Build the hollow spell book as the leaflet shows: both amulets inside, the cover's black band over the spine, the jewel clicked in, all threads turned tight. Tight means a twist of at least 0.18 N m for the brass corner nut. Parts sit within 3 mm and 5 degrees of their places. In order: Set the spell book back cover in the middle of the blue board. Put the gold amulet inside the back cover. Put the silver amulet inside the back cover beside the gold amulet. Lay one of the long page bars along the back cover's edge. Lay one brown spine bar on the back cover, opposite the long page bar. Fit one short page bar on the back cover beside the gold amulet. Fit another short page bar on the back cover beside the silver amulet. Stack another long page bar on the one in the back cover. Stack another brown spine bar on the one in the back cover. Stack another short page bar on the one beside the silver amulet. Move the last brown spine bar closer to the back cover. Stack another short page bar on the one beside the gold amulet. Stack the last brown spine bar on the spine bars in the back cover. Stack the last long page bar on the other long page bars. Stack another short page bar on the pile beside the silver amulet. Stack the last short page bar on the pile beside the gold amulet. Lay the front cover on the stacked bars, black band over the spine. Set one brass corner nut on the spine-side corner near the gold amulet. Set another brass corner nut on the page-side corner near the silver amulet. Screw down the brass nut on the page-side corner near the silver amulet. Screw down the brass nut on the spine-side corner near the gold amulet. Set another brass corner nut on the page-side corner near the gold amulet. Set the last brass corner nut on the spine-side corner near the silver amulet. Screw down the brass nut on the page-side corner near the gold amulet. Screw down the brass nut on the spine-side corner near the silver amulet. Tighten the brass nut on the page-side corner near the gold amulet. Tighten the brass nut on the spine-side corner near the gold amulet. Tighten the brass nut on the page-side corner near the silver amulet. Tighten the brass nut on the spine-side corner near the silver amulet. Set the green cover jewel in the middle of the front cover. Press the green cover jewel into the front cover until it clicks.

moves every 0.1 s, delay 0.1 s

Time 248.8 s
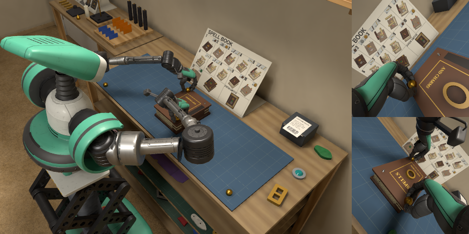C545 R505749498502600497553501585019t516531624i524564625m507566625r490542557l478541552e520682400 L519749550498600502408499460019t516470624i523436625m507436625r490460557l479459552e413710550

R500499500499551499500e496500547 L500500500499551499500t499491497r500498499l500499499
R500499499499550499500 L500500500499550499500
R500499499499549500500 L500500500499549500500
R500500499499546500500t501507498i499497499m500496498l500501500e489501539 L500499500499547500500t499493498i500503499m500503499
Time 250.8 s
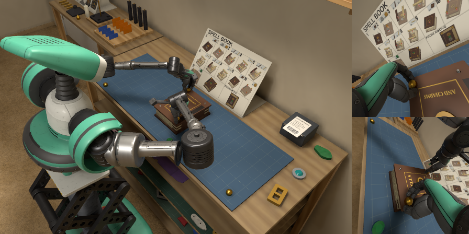C545 R505749498505600498502502600025t516527624i524567626m506567625r490541559l479541553e519680394 L519749550498600501442500419025t516473624i523433626m507433625r490458556l478458551e421712544

R500500501501461501500e503523505 L500499500501461501500i501500500l500501501
R500499500501464501500t499504500i500496500m500496500r500499507l500499506 L500500499501464501500t499500500i501504500m500504500r500501509l501502508
R500500499501472501500t499505499i499497499m500498499r500499506l501499505 L500500499500472501500t499496499i500502499m500502499r500501508
R500499500500481500500t500509498i499496499m500497499r500500503l501500502 L499499500500482500500t500492498i500504499m499503499r500500504l501501504
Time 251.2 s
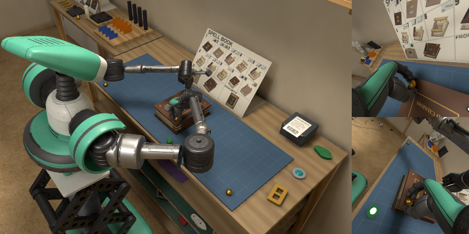C545 R505749498503600501445501583022t516528625i524565626m506565625r490540563l478539557e520687396 L519749550497600500499500400023t515473624i524435626m507435625r490460562l479460556e433709534

R499500500500491500500t500511497i499496499m500496498r500500497l501501497 L499499500500491500500t501487497i499505498m499505498r500500497l500500498
Rl501500497 Lr500500497l501500497
Ri500495499m500494498r500500497l500500498 Lt501490498i499505499r500500497
Rt499506498i500497499m500496499r499500497l500500498 L499499500t501491498r500500497l501499498
